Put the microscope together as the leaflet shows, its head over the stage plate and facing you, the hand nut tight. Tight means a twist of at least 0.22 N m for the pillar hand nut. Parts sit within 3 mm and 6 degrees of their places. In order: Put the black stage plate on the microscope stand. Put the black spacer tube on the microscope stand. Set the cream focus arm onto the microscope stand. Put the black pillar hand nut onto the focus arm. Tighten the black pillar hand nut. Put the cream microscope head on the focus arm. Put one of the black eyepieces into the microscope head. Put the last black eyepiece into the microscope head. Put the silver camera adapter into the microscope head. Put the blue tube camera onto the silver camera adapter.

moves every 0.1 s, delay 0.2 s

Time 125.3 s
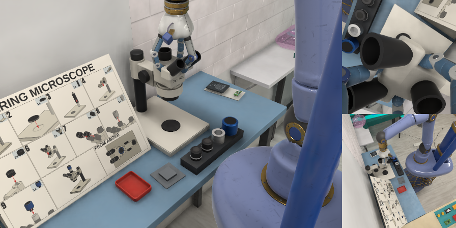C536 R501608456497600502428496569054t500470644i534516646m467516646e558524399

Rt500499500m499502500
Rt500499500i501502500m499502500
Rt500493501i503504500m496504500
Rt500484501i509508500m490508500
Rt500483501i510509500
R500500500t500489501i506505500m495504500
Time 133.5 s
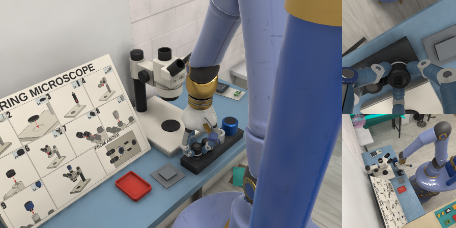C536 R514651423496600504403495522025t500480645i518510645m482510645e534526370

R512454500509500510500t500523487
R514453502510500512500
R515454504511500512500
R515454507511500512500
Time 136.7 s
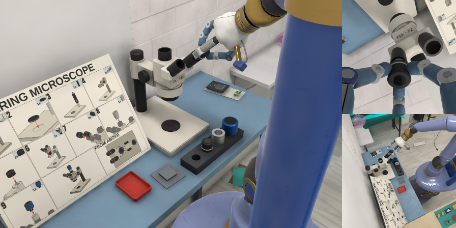C536 R519596449447568550422437503025t500480644i518510645m482510645e548522343

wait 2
Rt500512495i483490491m517492491
Rt500500501i499500500m501500500
Rt500499500i501500500m499500500
Rt500499500i501500500m499500500
Rt500498499i501500500m499501500
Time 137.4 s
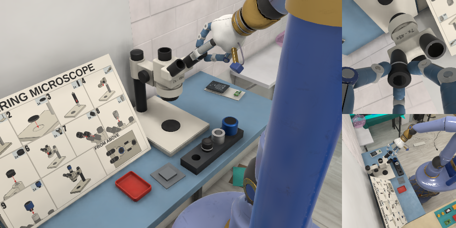C536 R518597450447568550422437503028t500479645i519511646m481511645e548522344

Rt500498500i501501500m499501500
Rt500492500i506504500m494504500
Rt500493501i507504500m494504501
Rt500494501i506503501
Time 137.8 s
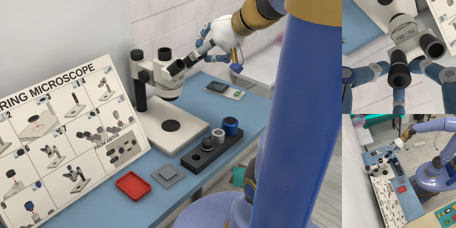C536 R518597450447568550422437503032t500476645i521512646m479512645e548522344

Rt500497501i503502501
R503496498
R507490493m499500500
R511487487500500499500
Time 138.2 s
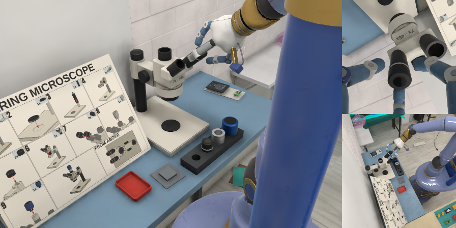C536 R519597449447568550422437503046t500469646i527516647m473516646e548522343

R514488483499500498500
R514499479496500496500
R513515475492500492500
R508529475489500489500
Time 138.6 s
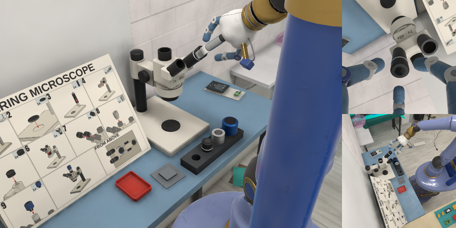C536 R524592443448570550421439504047t500469646i527516647m473516646e550523337

R502540480487500487500
R497546486486500486500
R494549491485500486500
R492549495485500485500
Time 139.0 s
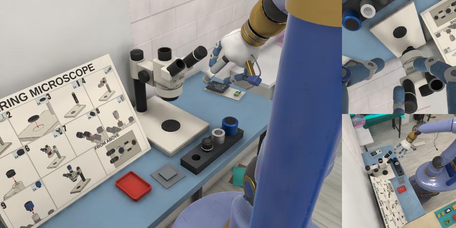C536 R527610433464586535411457514047t500469646i527516647m473516646e548523337

R491549498486500485500
R492548500486500485500
R493547501486500486500
R495541501489500488500
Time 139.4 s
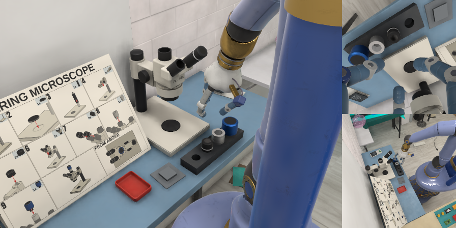C536 R524629431482597517405478521047t500469646i527516647m473516646e543522351

R497530501494500493500
R499517500498500497500
hold
hold
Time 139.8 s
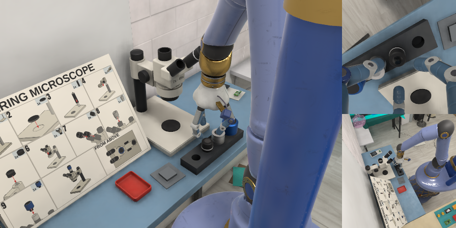C536 R522645431496600504403496523047t500469646i527516647m473516646e535526370

hold
R500500500
R501504500
R501509500500500501500
